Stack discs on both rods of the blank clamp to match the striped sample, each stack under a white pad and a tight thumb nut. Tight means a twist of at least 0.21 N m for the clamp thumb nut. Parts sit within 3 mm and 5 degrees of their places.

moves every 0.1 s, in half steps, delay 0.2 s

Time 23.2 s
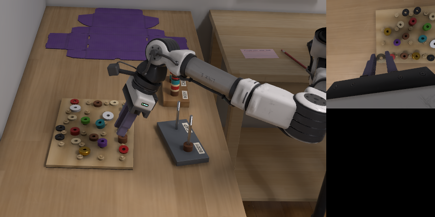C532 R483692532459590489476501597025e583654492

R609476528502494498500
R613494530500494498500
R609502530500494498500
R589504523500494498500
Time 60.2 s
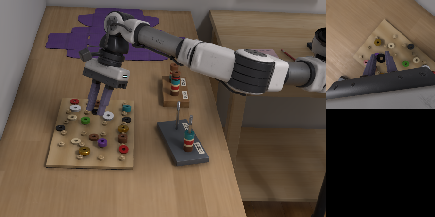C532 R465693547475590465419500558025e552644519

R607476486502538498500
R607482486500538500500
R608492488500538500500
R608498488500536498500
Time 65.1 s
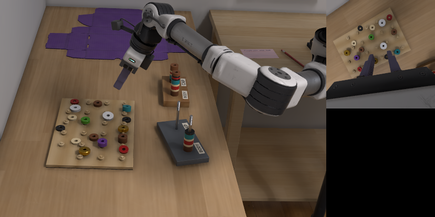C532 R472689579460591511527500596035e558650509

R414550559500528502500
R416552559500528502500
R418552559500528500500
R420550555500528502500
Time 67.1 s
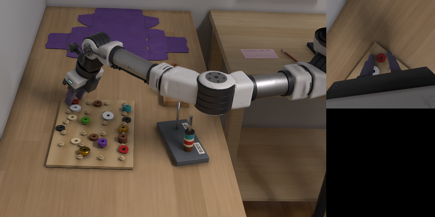C532 R440718600466591525560500580035e536670537

hold
hold
hold
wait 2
R500498500
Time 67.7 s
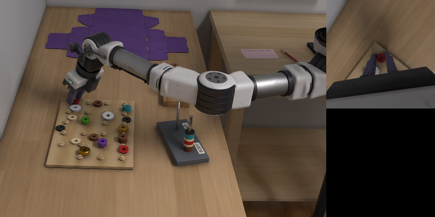C532 R440718600466591525560500580025e536670537

R498482500
R498464500
R500454502
R500458500
R500474500
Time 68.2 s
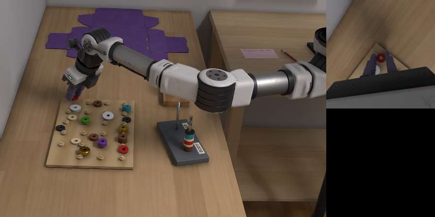C532 R440712600466591525560500580025e536667538

hold
hold
hold
R514492488500494500500
R533482473500488500500
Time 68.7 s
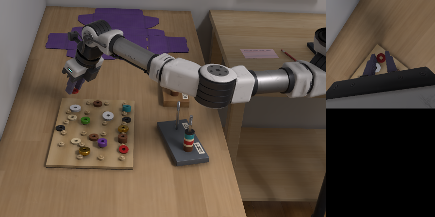C532 R440709601466591525560500580025e536665538

R556468454500480500500
R572460444500474498500
R580456439500472498500e555470420
R582454437500470498500
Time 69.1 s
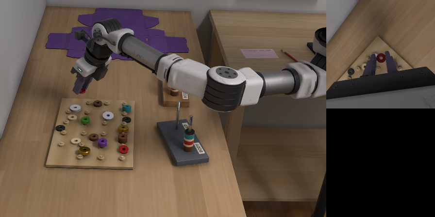C532 R448705594463590522552501586025e540662530

R582456433500470498500
R582454435500470498500
R584458433500470498500
R584460433500470498500
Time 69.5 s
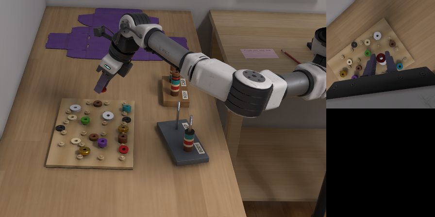C532 R464696582459590514533501594025e552656515

R586468431500470498500
R588472431500468498500
R590482431500468498500
R591486429500468498500
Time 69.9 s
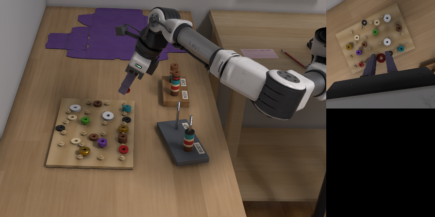C532 R481689569458590505513500599025e566649503

R591494429500468498500
R591498429500466498500e593494461
R591502429500466500500e595502465
R588502433500468500500
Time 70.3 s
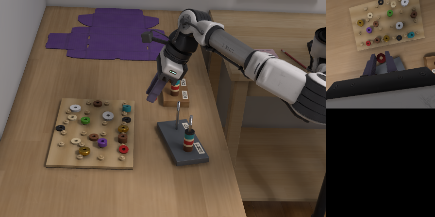C532 R502686553458590495488500599025e589645492

R572502444500474498500
R549500462500482498500
R525502479
hold
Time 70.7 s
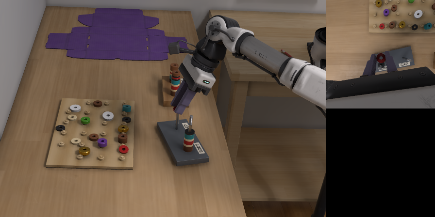C532 R516687542459590487470500595025e605645488

hold
hold
R512502504
R526504509
R530506509
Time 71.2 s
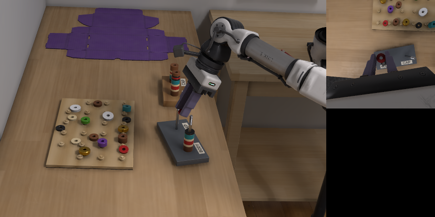C532 R517687541460591487469500595025e607645488

R524508507
R514514504
R506516502
R502524500
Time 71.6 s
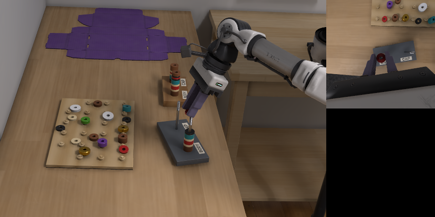C532 R523688543460590487469500595025e610646487

R500532500
R500548500
R500558500
R500546500
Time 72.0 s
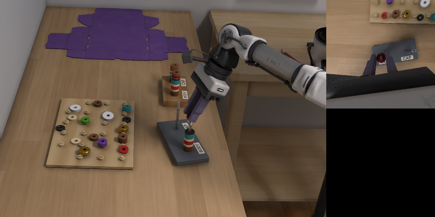C532 R523694543460591487469500595025e609649486

R500526502500500500514
R500508502500500500510
hold
R500502500
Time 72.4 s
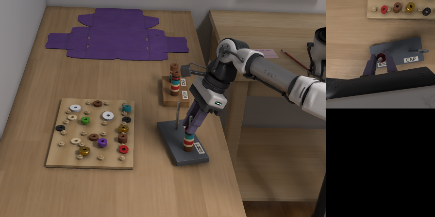C532 R523701543460591487469500595025e609651486

hold
hold
hold
hold
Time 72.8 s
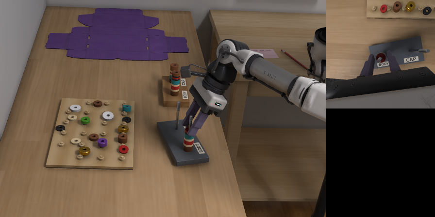C532 R523702543460591487469500595035e609651486

hold
R500480500
R500456500
R498426500
R492410502500496500500
R471420521500486500500
